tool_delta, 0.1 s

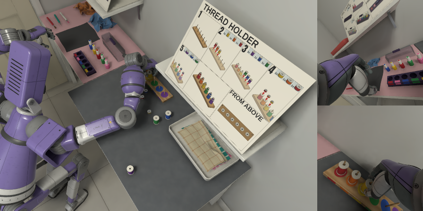R -50 1022 921, 1 100 4, 76 -3 65, 22, tips 15 27 125, 21 65 126, 4 62 125, -13 58 122. L -597 879 1022, 16 94 30, -44 34 -83, 40, tips 15 -19 124, 21 -74 126, 4 -74 125, -13 -74 122. Base. Camera 1081, 0 83 56, 100 0 0

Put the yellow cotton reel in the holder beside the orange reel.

R500500504500500500485t500509498i500494498m500496498r500501500 L500500500500500500499t500500500i500501500m500501500r500500500 B500500500
